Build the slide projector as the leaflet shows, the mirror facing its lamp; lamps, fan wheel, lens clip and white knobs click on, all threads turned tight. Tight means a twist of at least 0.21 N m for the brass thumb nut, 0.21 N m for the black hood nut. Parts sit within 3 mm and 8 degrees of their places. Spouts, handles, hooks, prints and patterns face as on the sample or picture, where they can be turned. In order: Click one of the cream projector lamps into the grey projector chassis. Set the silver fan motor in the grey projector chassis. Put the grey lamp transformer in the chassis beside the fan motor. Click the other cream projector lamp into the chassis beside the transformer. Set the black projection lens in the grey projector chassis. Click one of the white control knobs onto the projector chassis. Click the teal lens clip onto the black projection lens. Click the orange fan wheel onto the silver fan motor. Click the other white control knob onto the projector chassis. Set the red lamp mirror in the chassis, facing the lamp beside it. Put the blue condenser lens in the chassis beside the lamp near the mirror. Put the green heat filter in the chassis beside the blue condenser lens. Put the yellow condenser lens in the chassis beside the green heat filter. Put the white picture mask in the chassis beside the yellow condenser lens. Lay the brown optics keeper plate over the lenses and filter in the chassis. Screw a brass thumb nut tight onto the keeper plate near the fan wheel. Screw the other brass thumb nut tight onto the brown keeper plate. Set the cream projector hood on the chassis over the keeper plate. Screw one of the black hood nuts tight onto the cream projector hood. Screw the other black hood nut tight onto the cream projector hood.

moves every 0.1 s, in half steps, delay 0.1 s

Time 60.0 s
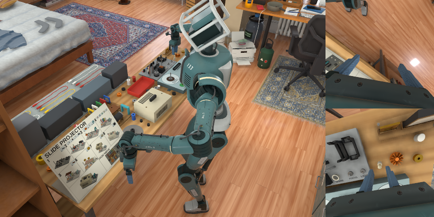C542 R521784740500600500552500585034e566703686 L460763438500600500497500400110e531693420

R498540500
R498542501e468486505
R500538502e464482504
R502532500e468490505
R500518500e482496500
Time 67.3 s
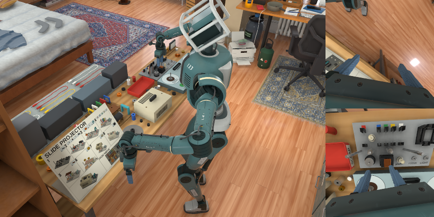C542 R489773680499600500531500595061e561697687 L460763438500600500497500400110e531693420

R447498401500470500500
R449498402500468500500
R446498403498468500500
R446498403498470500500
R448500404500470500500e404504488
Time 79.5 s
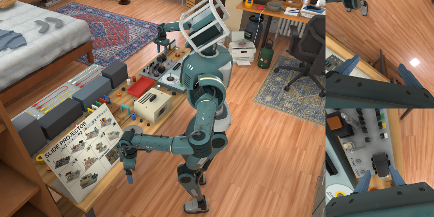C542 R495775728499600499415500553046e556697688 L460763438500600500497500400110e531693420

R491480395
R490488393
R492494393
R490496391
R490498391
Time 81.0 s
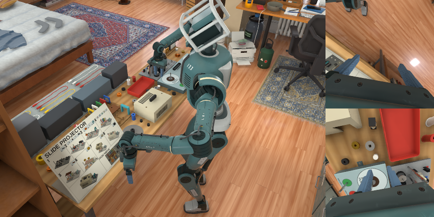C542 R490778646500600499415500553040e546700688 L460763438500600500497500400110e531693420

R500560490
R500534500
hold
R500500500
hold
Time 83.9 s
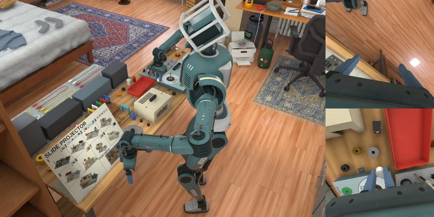C542 R489777646500600499415500552021e548699688 L460763438500600500497500400110e531693420

R507452584
R514476598e563490496
R521492603e561494494 Le502508499
R527500603e555494492
R532508602e547490492
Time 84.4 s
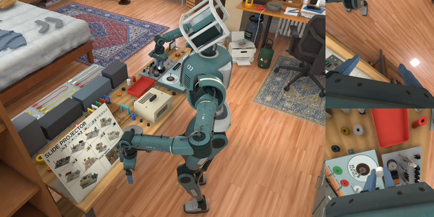C542 R493770671500600498415501552021e564696687 L460763438500600500497500400110e532694420

R532512600e537494492
R532514600e526496494
R535516598e520496494
R537520597502502500500e517500496
R538526593
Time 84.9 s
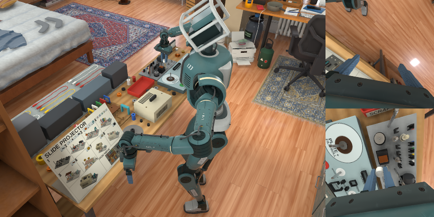C542 R501775698500600498415501552021e571695685 L460763438500600500497500400110e531693420

R535538588500500500500
R533548580
R520552554
R510548527
R504528509
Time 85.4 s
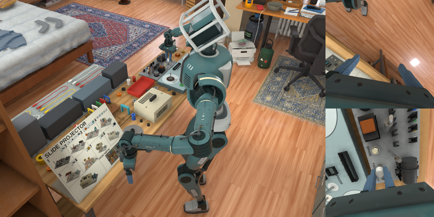C542 R508787715500600498415501552021e567695686 L460763438500600500497500400110e531693420

hold
hold
hold
R500502500
R500506500
R498510500
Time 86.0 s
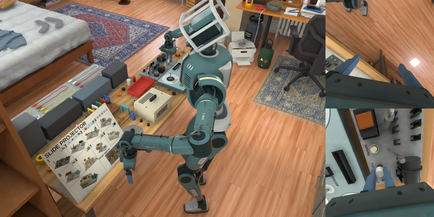C542 R508788715500600498415501553021e566696686 L460763438500600500497500400110e531693420

R498512500
R500512498
R500510498
R500510500
R500512500
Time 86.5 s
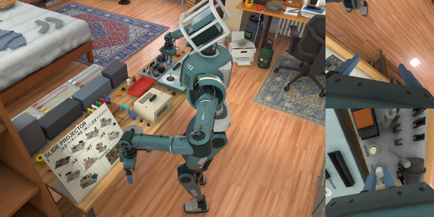C542 R508791715500600498415501553021e565696687 L460763438500600500497500400110e531693420

R500512500
R500516500
R500520500500500500500
R500526500
R500530500
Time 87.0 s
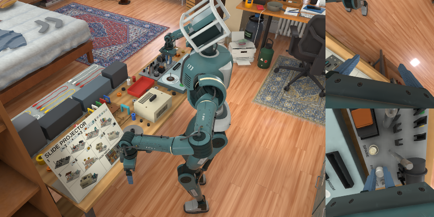C542 R508791715499600499415500553021e564696687 L461763438500600501497501400110e531693420

R500530500
hold
hold
hold
R500512500500500500500
R500500500
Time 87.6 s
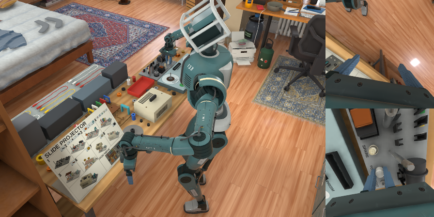C542 R508792715499600499415500553021e564696687 L461764438500600501497501400110e531693420

R500496500
hold
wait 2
R500500500
hold
hold
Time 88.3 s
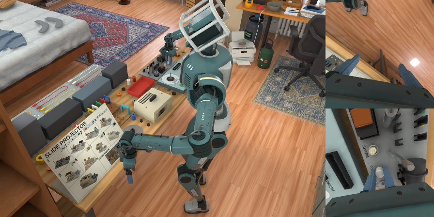C542 R508792715499600499415500553021e565696687 L460763438500600500497500400110e531693420

hold
R500500500500500500511
hold
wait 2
R500498500
R500476500
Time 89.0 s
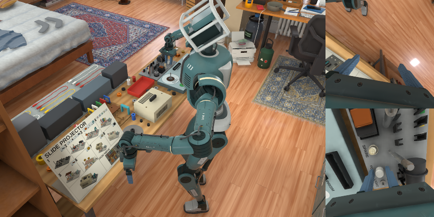C542 R508792715499600499415500553032e565696687 L460763438500600500497500400110e531693420

R499448498
R492428492
R479420483
R458438461
R434466439500500500540
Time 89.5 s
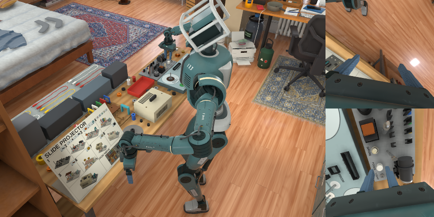C542 R505776713499600499415499553032e570694686 L460763438500600500497500400110e531693420

R419488426500500500540
R403494412497498503540
R392494407499496506537
R413502414
R429500416
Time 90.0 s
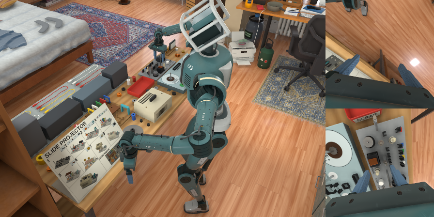C542 R484773692500600500415500553066e555696688 L460764438500600500497500400110e531693420

R435500417
R432500412
R433500410
R437498407e424508493
R442498406e423504486
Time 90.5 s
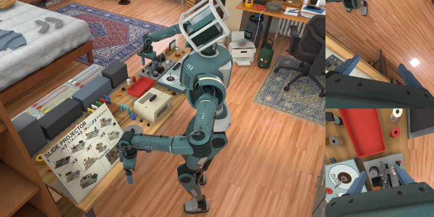C542 R467773668500600500415500553079e537700687 L460763438500600500497500400110e531693420

R444498407e423512480
R446500403e420514475
R451500402e424510472
R453498401e422508465
R456500397
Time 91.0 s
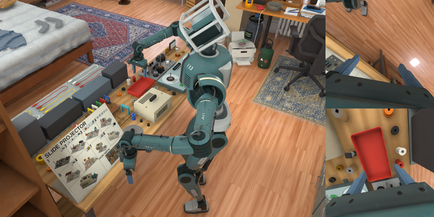C542 R454772643499600500415500553079e516703679 L460763438500600500497500400110e531693420

R458500398
R462500399
R465498395
R469498394
R471500395
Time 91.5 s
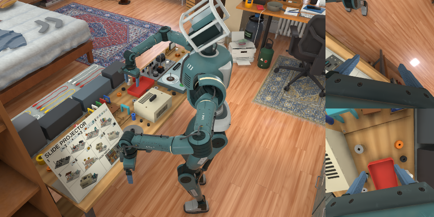C542 R444772615500600500415500553079e496706665 L460763438500600500497500400110e531693420

R473502393e437502428
R476502392
R480504393498498500500
R481508395
R486518417500500500500
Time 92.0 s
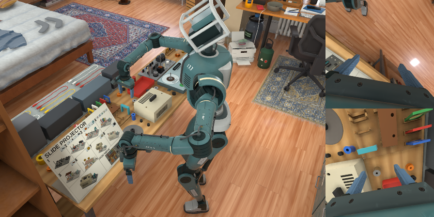C542 R438773589500600500415500553079e484707648 L460763438500600500497500400110e531693420

R492526445
R498522473
R500510492
hold
hold
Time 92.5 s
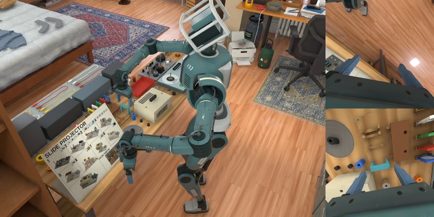C542 R437777576500600500415500553079e479710637 L460763438500600500497500400110e531693420

hold
R500520502
R500540502
R500550500
R498542500
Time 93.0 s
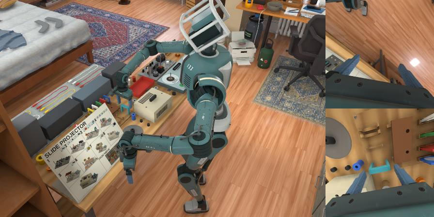C542 R437784576500600500415500553079e479713636 L460763438500600500497500400110e531693420

R500526500
hold
hold
R500500500500500500460
R500500500500500500460
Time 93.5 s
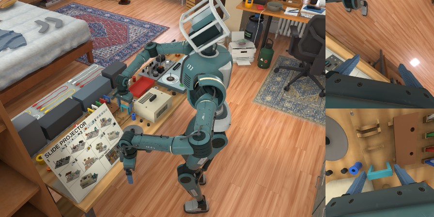C542 R437787576500600500415500553075e480715635 L460763438500600500497500400110e532693420

R500500500500500500460
R500500500500500500460
R500500500500500500490
R500500500500500500490
R500500500500500500490
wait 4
R500472500
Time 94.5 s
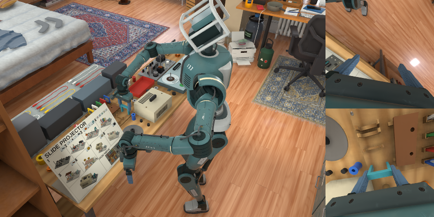C542 R437787576500600500415500552060e480715635 L460763438500600500497500400110e531693420

R500440502
R499412506
R500402516
R502412546
R503430577
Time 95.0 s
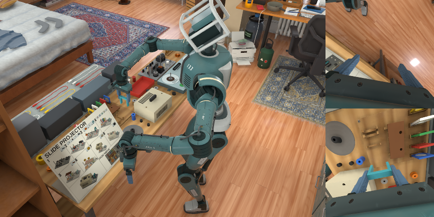C542 R437766580500600500415500552060e480705642 L460763438500600500497500400110e531693420

R504456599
R505472610
R510488609
R513494612
R515498612
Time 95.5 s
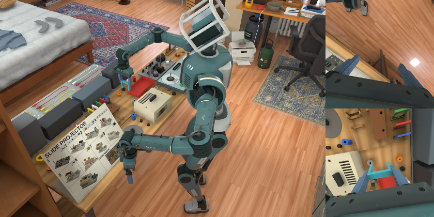C542 R438759608500600500415500552060e492701661 L460763438500600500497500400110e532693420

R517500613
R521502612e560490553
R524502610
R526500609
R532500608
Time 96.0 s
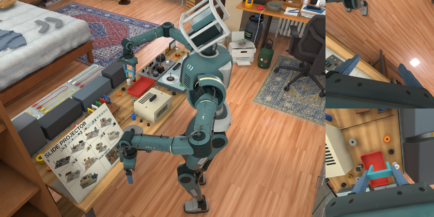C542 R443759638500600499415500552060e509700676 L460763438500600500497500400110e532694420

R535500607
R537500607
R539500606
R542500604
R546500603
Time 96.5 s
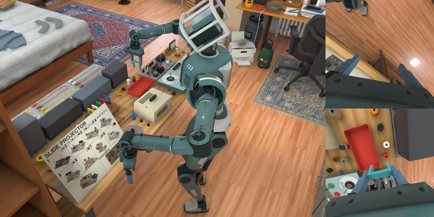C542 R453759667500600499415500552060e526699684 L460763438500600500497500400110e532694420

R548502602
R551502600
R553500599
R555498597
R560500596
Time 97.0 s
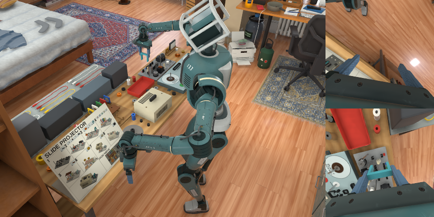C542 R465759692500600499415500552060e538699687 L460763438500600500497500400110e532694420

R563502593
R565502593
R567504592
R568510588
R569522584
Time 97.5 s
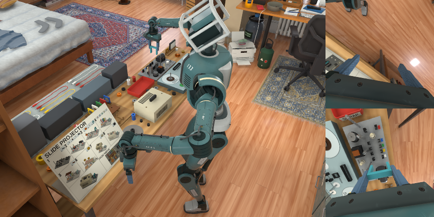C542 R481760717500600499415500552060e550697688 L460763438500600500497500400110e532694420

R566538577
R554562560
R537582544
R517578523
R506562508
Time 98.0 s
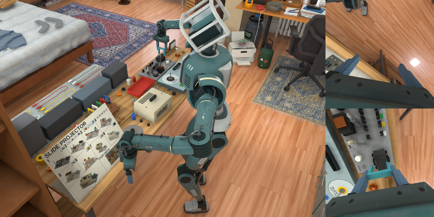C542 R494777734498600500415499552060e550698688 L460763438500600500497500400110e532694420

R504538499
hold
hold
hold
R505480495
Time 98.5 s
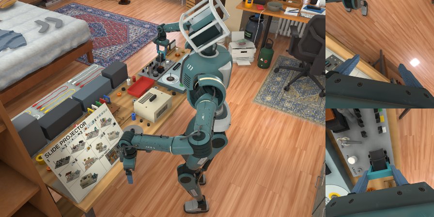C542 R494781734498600500415498552060e549699688 L460763438500600500497500400110e532694420

R505456495
R499434494
R491432496
R488488499498498500500
R490550500
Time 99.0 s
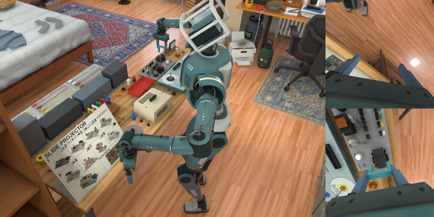C542 R494770733500600499415500552060e551698688 L460763438500600500497500400110e531694420

R494568501
R498552500502500500500
R500526500
hold
hold
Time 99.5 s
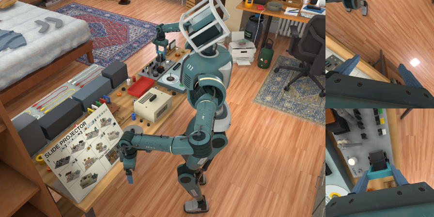C542 R493781733500600499414500552060e547700688 L460763438500600500497500400110e532694420

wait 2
R500500500
R500504500
R500510500
R498512500
R500512500
R500512498
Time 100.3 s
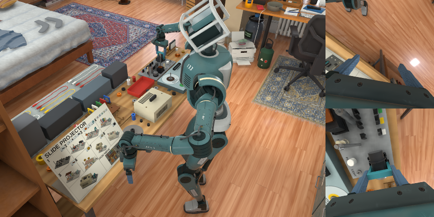C542 R493783733500600499414500552060e546701688 L460763438500600500497500400110e532694420

R500512498
R500510500
R500510500
R500514500500498500500
R500520500
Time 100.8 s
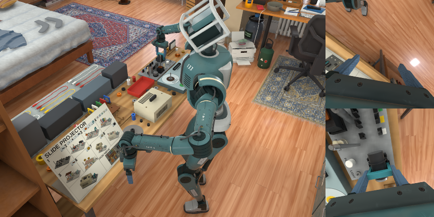C542 R493785733499600499415500552060e545701688 L460763438500600500497500400110e532693420

R500524500
R498526500
hold
hold
hold
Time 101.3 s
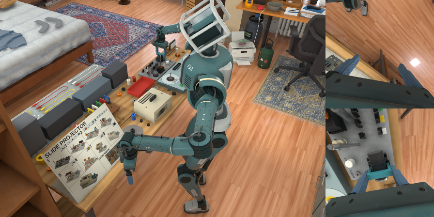C542 R493785733500600499414500552060e544702687 L461764438500600501497501400110e531693420

R500512500
R500500500
R500496500
hold
hold
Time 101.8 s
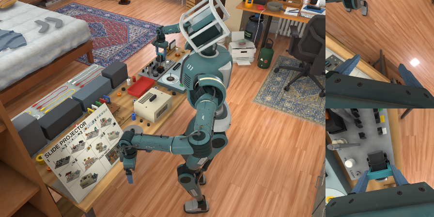C542 R493785733500600499414500552060e545702688 L460763438500600500497500400110e532694420

R500498500500500500500
hold
hold
hold
R500500500
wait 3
R500500500500500500510 L500496500
L500472500
R500494500 L500442500
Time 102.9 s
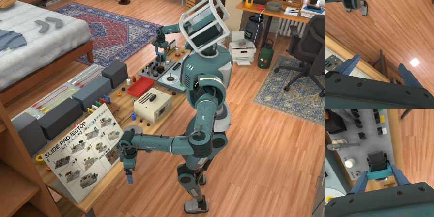C542 R493785733500600499414500552070e545701688 L460761438500600500497500400110e532693420

R500470500 L500416500
R497444495 L500398500
R487424478500502500500 L500390500
R471420458500504500494 L498392500
R453434438500506500500 L498410501
